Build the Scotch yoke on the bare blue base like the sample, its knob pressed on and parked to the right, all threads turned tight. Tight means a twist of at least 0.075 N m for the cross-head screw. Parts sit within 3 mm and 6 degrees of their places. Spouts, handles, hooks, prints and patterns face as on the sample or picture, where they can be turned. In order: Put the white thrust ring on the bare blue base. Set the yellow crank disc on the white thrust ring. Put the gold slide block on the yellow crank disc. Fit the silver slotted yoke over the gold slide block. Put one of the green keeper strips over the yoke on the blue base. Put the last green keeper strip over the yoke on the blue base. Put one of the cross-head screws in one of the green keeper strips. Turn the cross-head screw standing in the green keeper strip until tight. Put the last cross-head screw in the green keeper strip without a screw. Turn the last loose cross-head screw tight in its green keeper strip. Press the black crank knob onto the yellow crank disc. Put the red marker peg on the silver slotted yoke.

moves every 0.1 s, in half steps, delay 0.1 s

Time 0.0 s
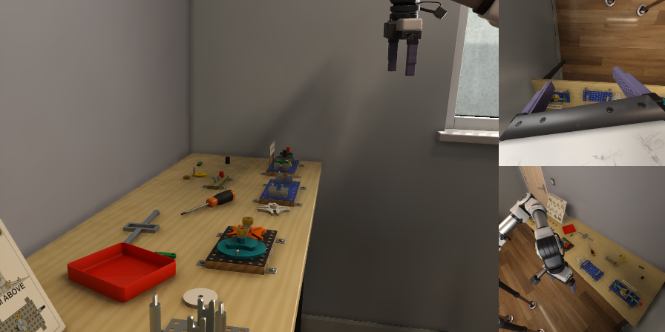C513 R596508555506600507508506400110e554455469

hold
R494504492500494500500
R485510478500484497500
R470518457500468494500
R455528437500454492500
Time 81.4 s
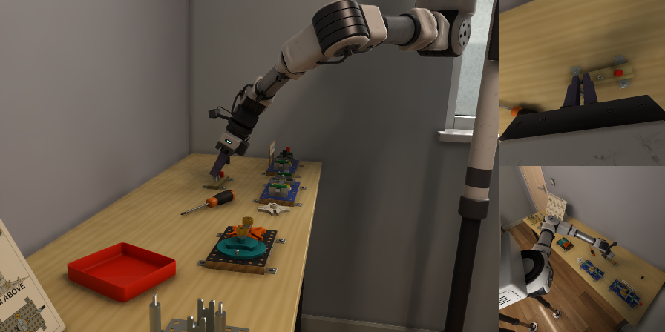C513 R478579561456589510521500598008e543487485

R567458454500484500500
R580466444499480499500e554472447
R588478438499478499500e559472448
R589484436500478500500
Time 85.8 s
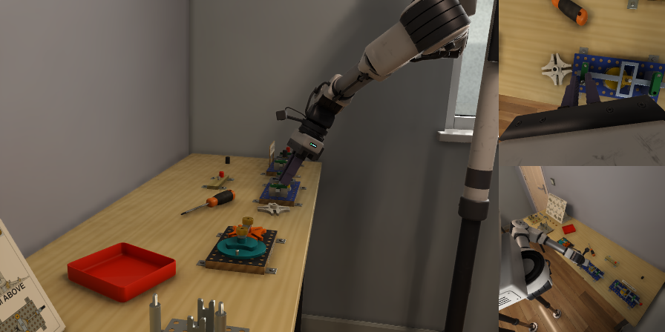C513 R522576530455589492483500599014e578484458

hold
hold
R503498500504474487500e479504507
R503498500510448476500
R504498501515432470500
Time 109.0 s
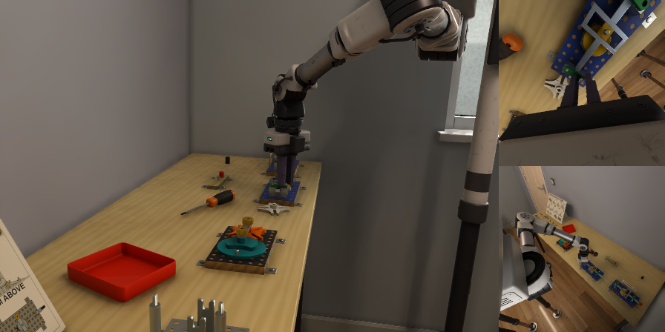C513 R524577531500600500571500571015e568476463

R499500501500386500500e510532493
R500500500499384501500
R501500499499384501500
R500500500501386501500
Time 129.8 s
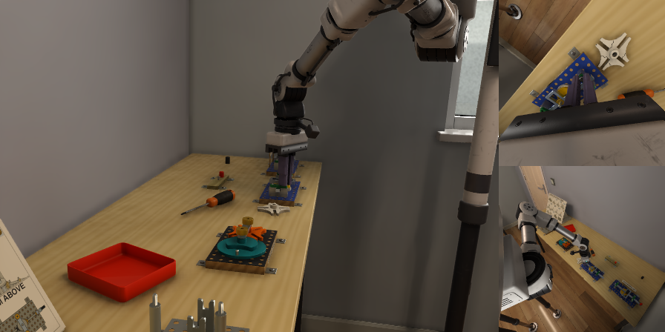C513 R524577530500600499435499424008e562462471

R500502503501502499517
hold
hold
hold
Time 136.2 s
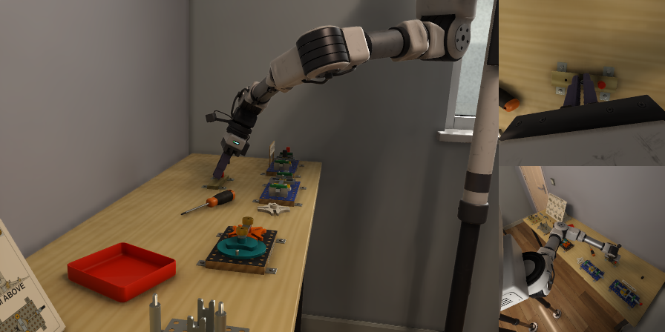C513 R479584570460591495487500599008e536498495

R523450497
R545442494
R569444489500498500500e519458469
R585452487
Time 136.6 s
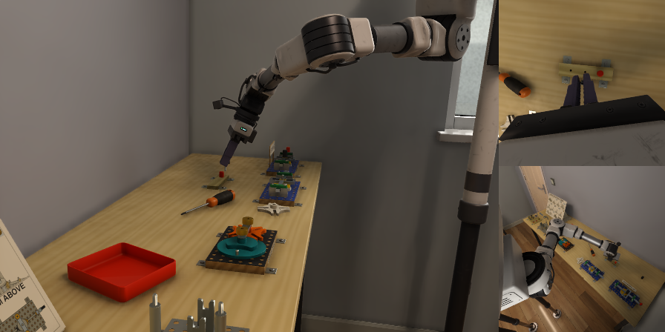C513 R485573569460591495487500599008e538492491

R595466486500498500500
R600480486
R603488486500498500500
R603498486
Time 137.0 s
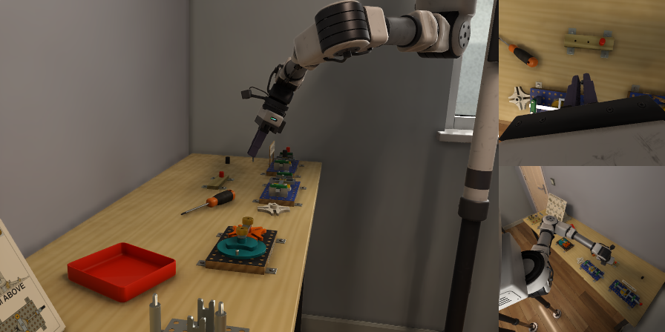C513 R503567566459591495486500599008e543487484

R596512487499498499500
R585522487499498499500
R563522489
R542516494500498500500
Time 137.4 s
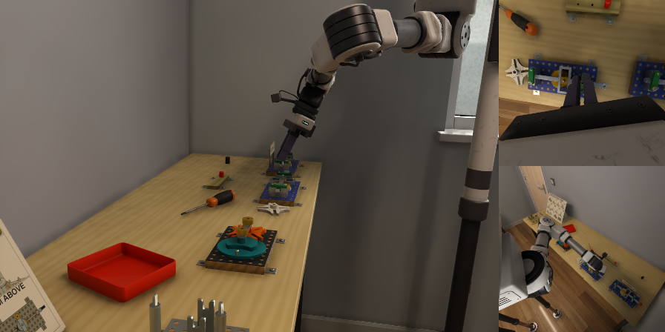C513 R523568563459591494485500599008e547489479

R520508497
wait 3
R500500500
hold
hold
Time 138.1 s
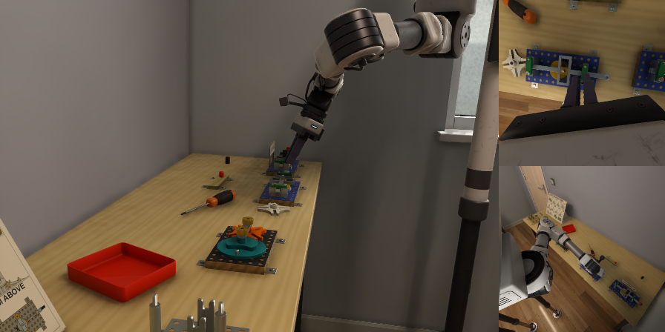C513 R528571562460591493484500599008e548491479

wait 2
R500508500
R500514497
R500516497
R500514500
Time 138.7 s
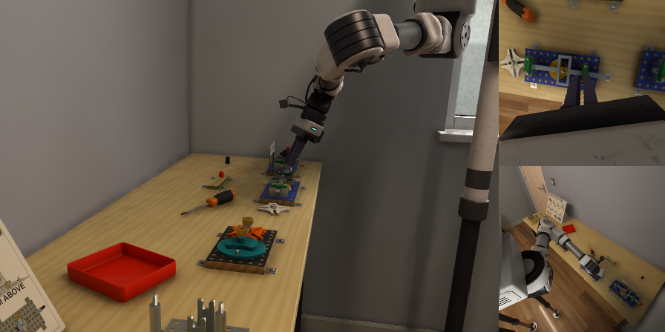C513 R528572562459591493484500599008e548492479

hold
R500502500
hold
hold
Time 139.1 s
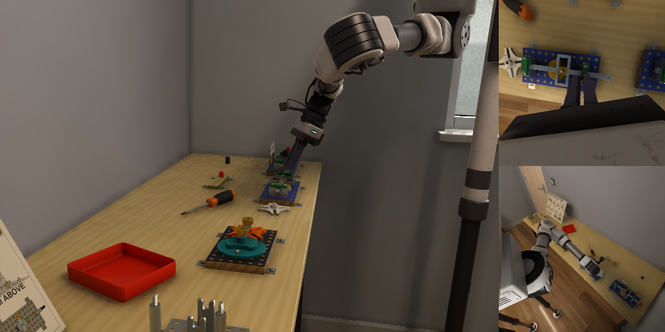C513 R528574562460591493484500599008e548493479

R500506500
R500512500
hold
hold
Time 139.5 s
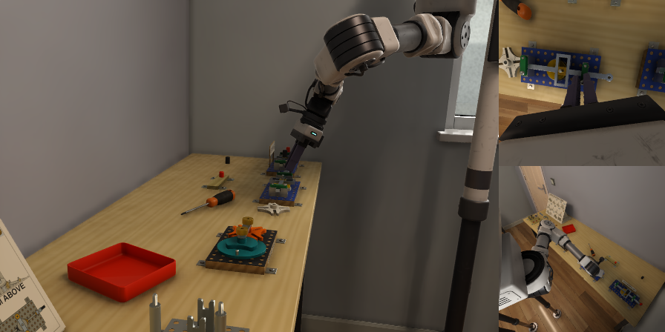C513 R528575562459591493484500599008e548494479

R500500500
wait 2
R500504500
R500508500
hold
R500502500
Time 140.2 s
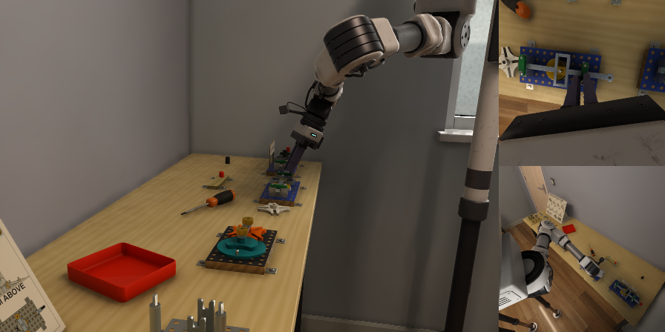C513 R528576562460591493484500599008e548494479

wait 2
R500502500501500499514
hold
R500502500500500500500
hold
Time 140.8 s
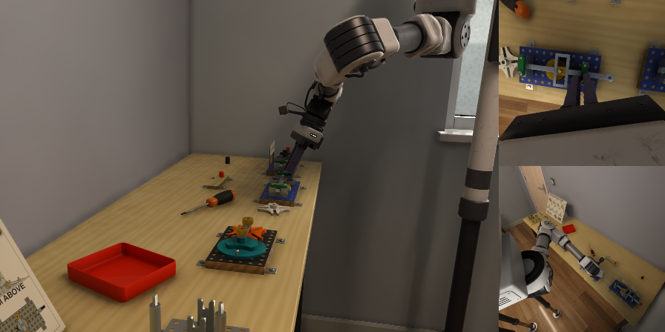C513 R528576562460591494484500599011e548494479

hold
R500500500
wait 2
R503498500505476486500e499506504
R506496500509450473500
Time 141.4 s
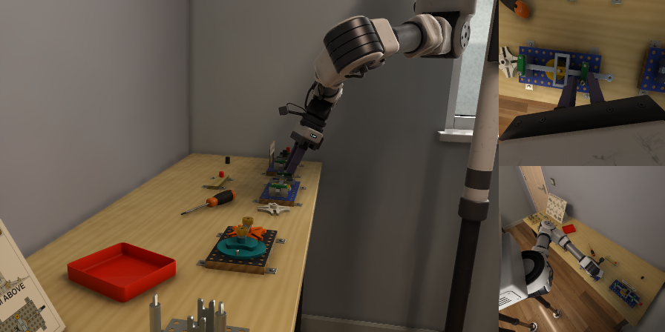C513 R528577562460591493484500599022e548495479

R507496501515434464500
R506500500521428464500
R506500500524424467500
R503500500522424474500
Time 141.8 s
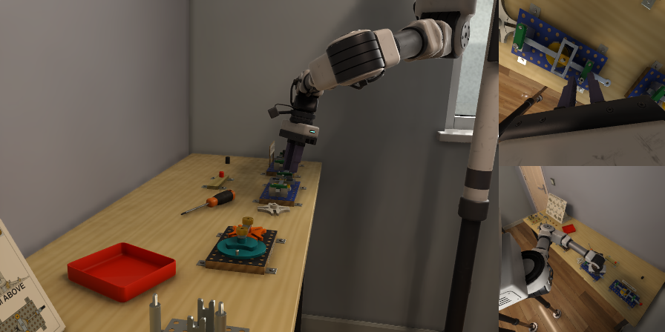C513 R529576562485599491444499583022e551502478

R501500501517428486500
R501500501507438496500
R503500500501462499500
R500500500500486500500
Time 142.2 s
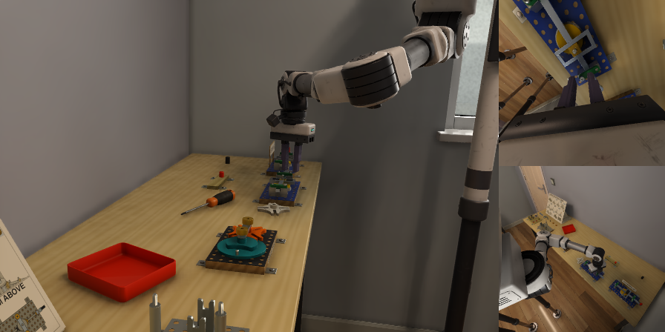C513 R530576562500600500410500544022e557510475

hold
hold
hold
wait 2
R501502501500484500495
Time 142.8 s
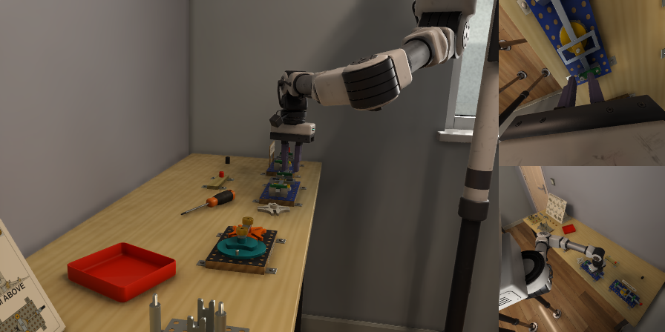C513 R530576562500600500408500539022e557511475

R501504501500470500500
R501506501500472500500
R500508500500480500500
hold
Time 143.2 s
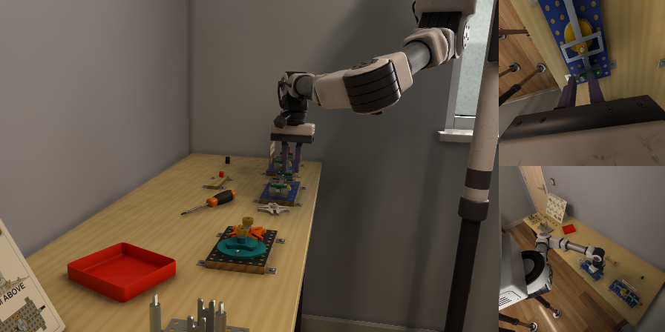C513 R530577562500600500403500525022e558513476

hold
hold
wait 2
R500500500500502500483
hold
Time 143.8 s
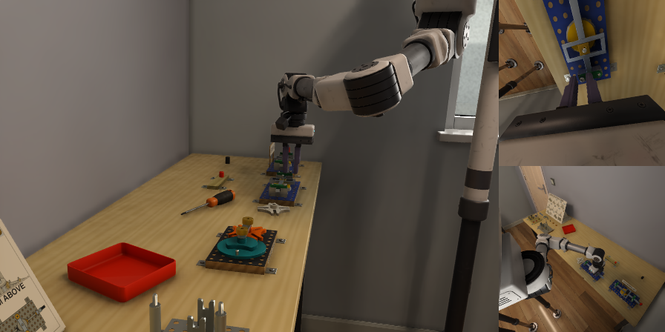C513 R530577562500600500402500521017e558514476

R500500500500504500500
R500500500500506500500
R500500500500506500500
R503502500500512500500
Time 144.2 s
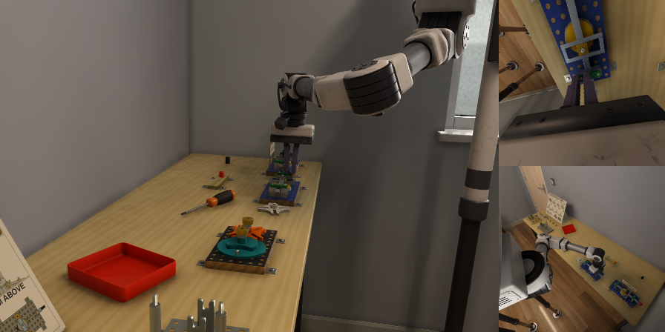C513 R530577562500600500403500524008e558514476

R501502501500548500500
R501502501499590499500
R501502501499610499500
R501502501499614499500e483456497
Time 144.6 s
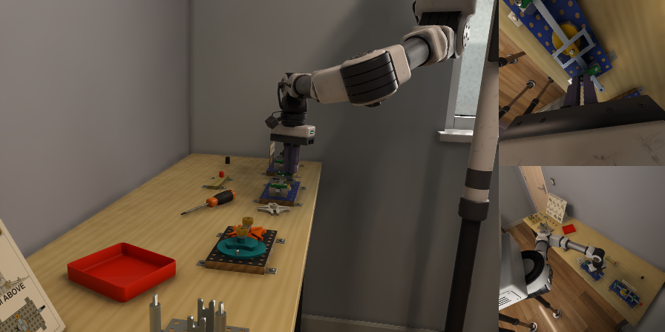C513 R530577562500600500422500563008e556509476

R501502501499616499500
R501502501499616499500
R501502501500614497500
R501500501500614497500
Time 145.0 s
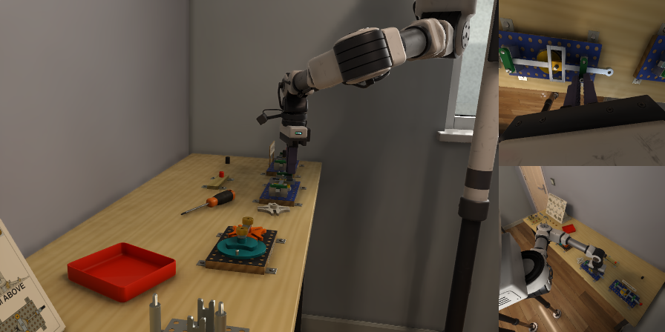C513 R530577562499600500483500599008e552499476

R501500501499616499500e485464510
R500500503499616499500
R500500503499614499500
R500500503499614499500
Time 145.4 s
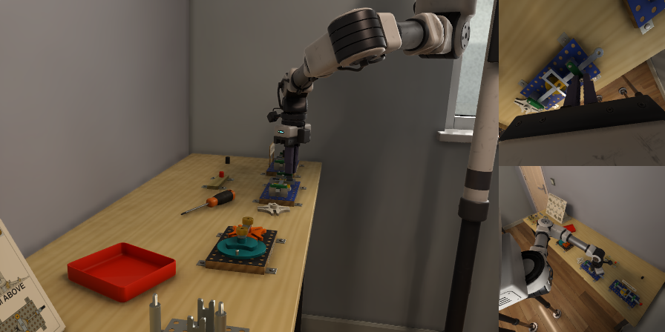C513 R530577562500600500569500572008e549491478

R500500503501616499500
R500500503501616499500
R500500503499616499500e489470511
R501500504499616499500
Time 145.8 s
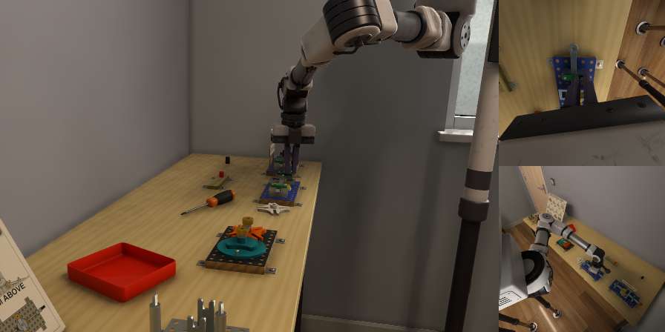C513 R530577562500600500600500498008e547482480

R501500504500614497500
R501500504500614497500
R503500503500616497500
R503500503500616497500
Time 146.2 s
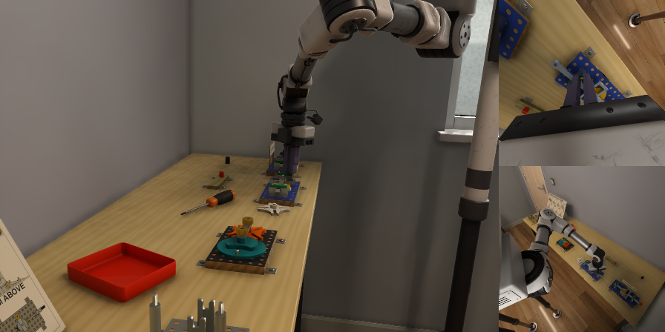C513 R530577562499600500566500425008e545476483

R503500503500616497500e493478513
R503500503499614499500
R503500503499614499500
R503500503499616499500
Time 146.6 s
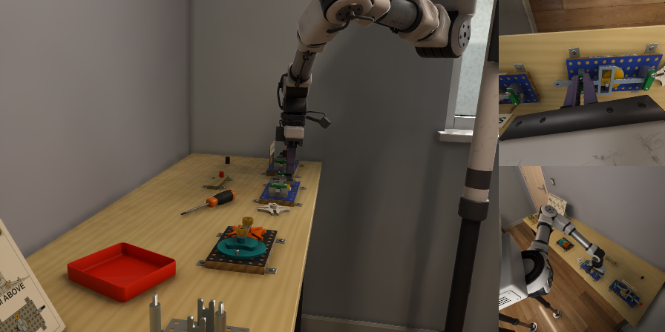C513 R530578562499600500489500401008e543470486

R501500501499616499500e495480514
R501500501499608499500
R501500501499568499500
R501500501499526499500
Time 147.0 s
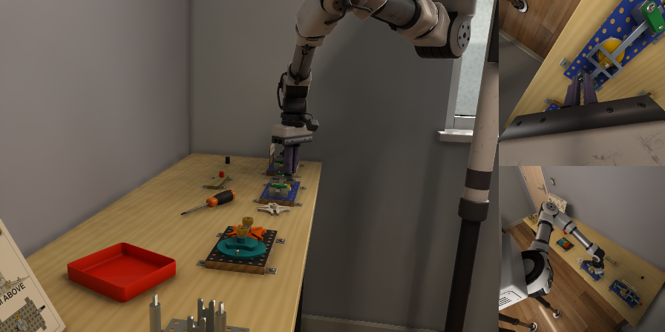C513 R530578562499600500422500437008e542466489

hold
hold
R501500501500498500510
R501500501500496500507
R501500501500494500500
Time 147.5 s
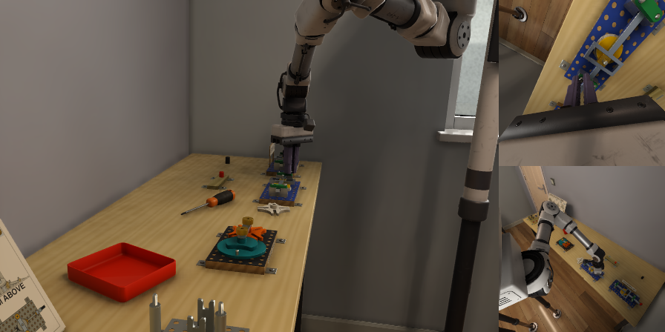C513 R530578562500600500420500441008e542465490

R501500501500494500500
R501500501500494500500
R501500501500488500500
R501500501500452500500
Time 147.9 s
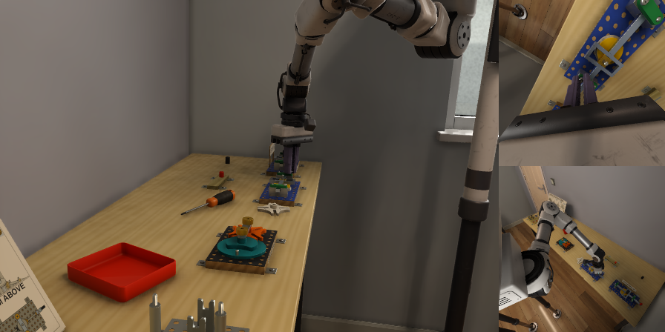C513 R530578562500600500422500438008e542465490

R501500501500412500500
R500500500500392500500
R499500499500388500500
R500500500501388501500e508530483
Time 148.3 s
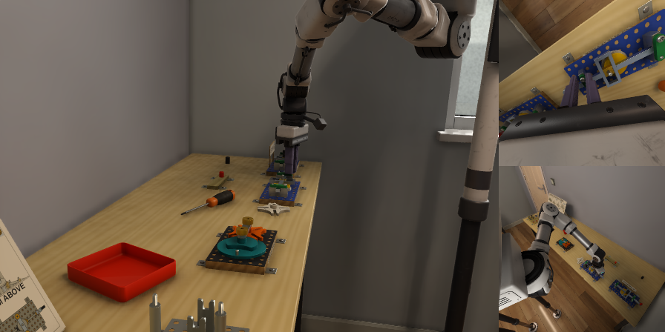C513 R530578562500600500463500407015e542468488

R500500500501388501500
R500500500500390500500
R500500500500390500500
R500500500500388500500
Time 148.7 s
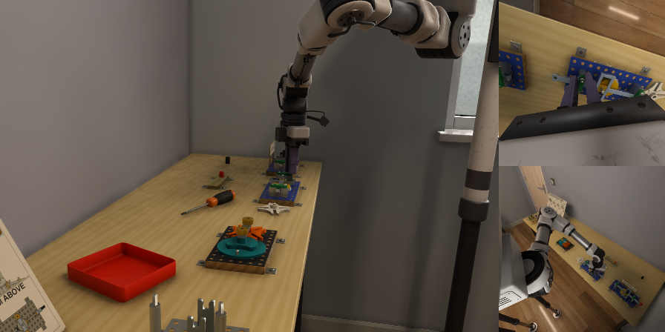C513 R530577562500600500541500409015e544473485

R500500500501388501500e511534483
R500500500500388503500
R500500500499390501500
R500500500500390500500
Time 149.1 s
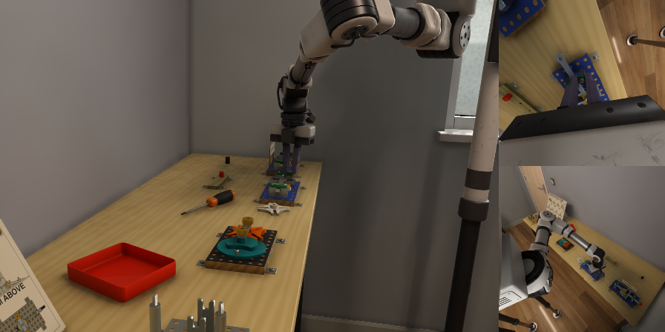C513 R530577562500600500594500466015e546480481

R500500500501388501500
R501500499501388501500
R500500500501390501500e514542488
R500500500500390500500
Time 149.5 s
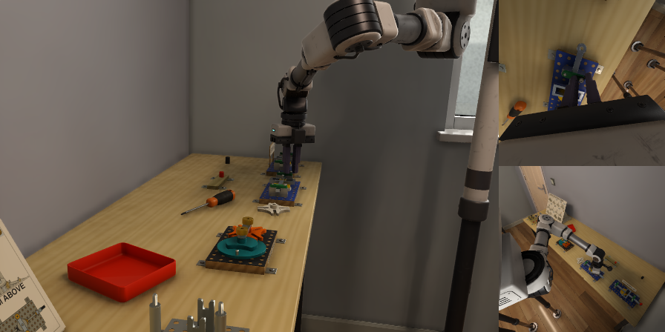C513 R530577562500600500594500535015e548486479

R500502500500388500500
R500502500500388500500
R500500500500388500500
R500500500499390501500
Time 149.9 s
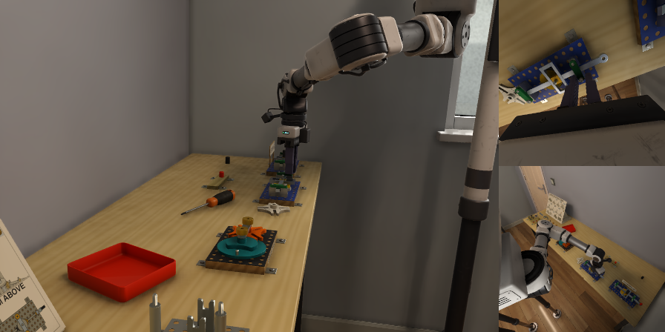C513 R530577562500600500530500595015e550494477

R500500500499390501500e515544493
R500500500500390503500
R500500500501388501500
R500500500500388500500
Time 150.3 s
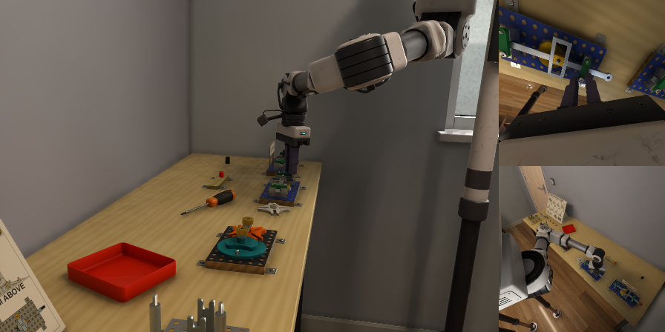C513 R530577562500600500462500592015e554503476

R500502500500396500500
R500500500500434500500
R500500500500474500500
hold
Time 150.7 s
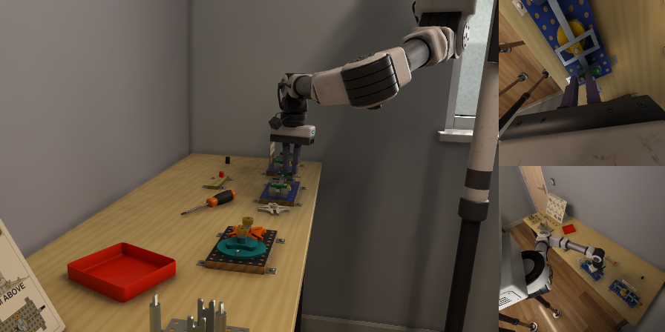C513 R530577562500600500408500539015e557511475

hold
R500500500500504500485
hold
R500500500500504500500
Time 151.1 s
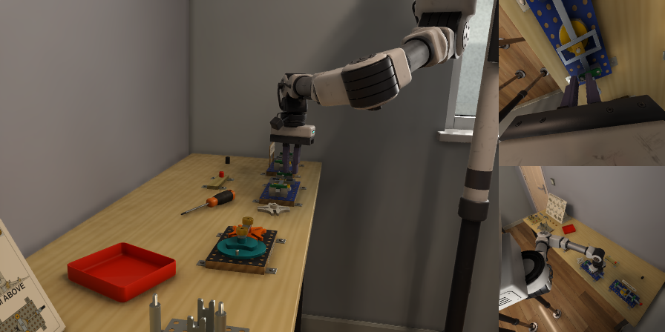C513 R530577562500600500407500537015e557511475

R500500500500506500500
R500500500500506500500
R501500501500512500500
R501500501500548500500e494486500
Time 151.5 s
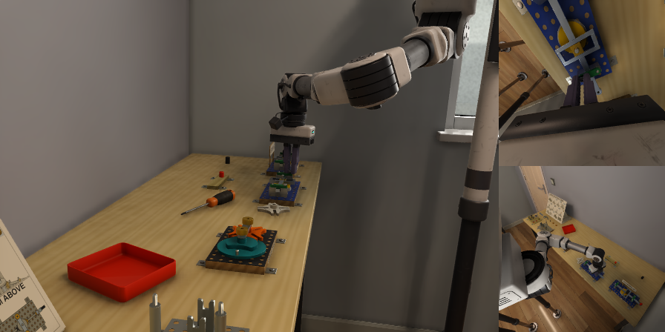C513 R530577562500600500409500541008e557510475

R501500501500590500500
R500500500499612499500
R500500500499614499500
R500500500500614500500
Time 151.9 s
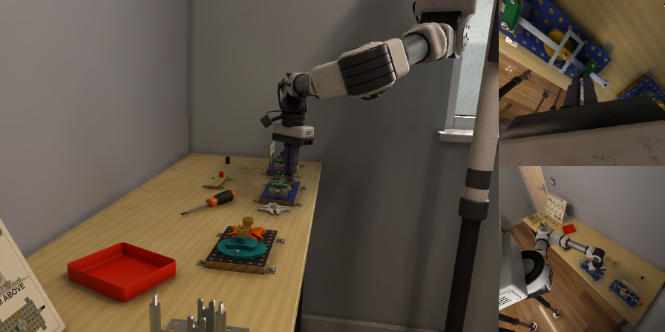C513 R530577562500600500442500582008e554504476

R500500500500616500500e486462506
R500500500499616499500
R500500503499614499500
R500500503499616499500
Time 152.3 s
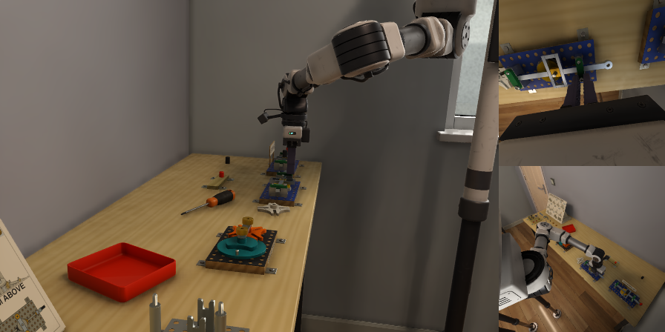C513 R530577562500600500521500598008e551495476

R500500503499616499500
R500500503499616499500
R500500503500616500500
R500500503500616500500e490468510
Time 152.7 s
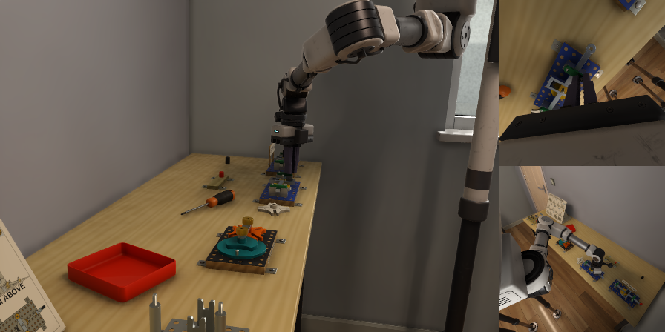C513 R530577562500600500580500560008e548486479

R500500503499616499500
R501500504499618499500
R501500504499618499500
R501500504500616500500e490474516
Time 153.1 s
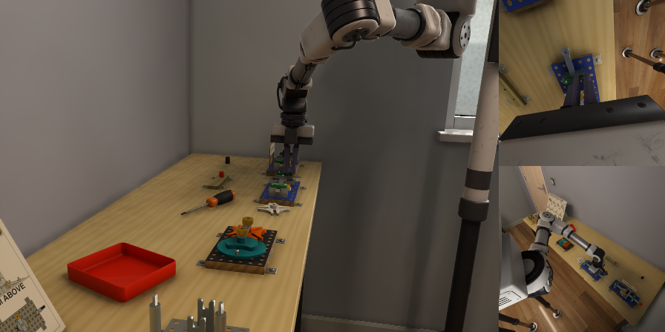C513 R530578562500600500596500471008e546479482

R501500504499616499500
R503500503499616499500
R503500503500616497500
R503500503500616497500e495480511
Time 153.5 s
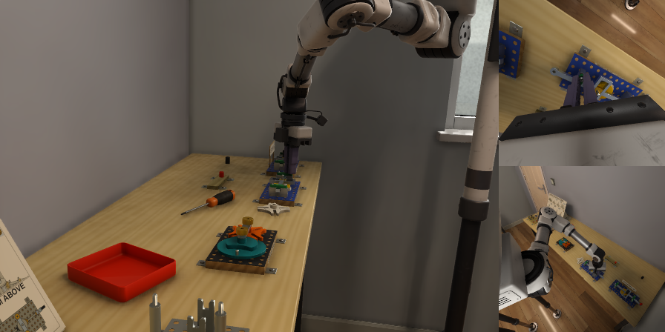C513 R530578562499600500543500410008e544473485

R503500503499616499500
R503500503499616499500
R503500503499616499500
R501500501499616499500
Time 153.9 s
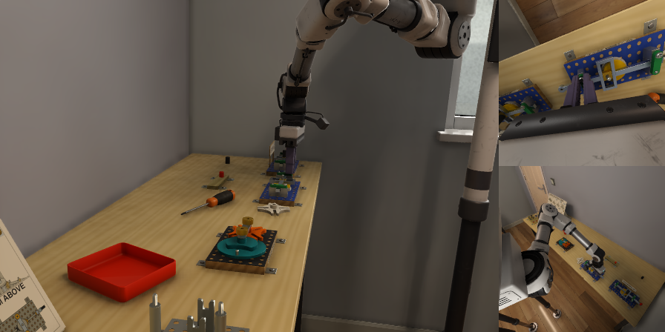C513 R530578562500600500463500407008e543468488

R501500501499608499500
R501500501500570500500
R501500501499530501500
hold
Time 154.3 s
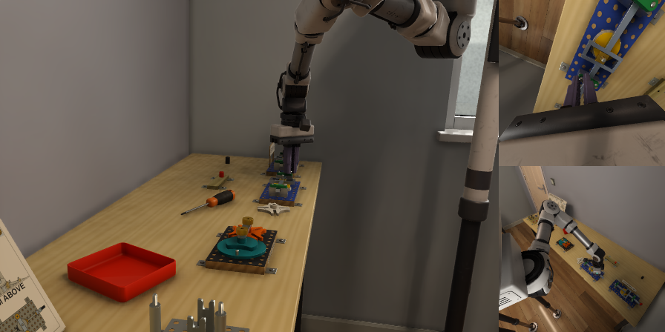C513 R530578562500600500412500453008e542464490

hold
R501498501500496500510
R501498501500494500507
R501498501500494500500
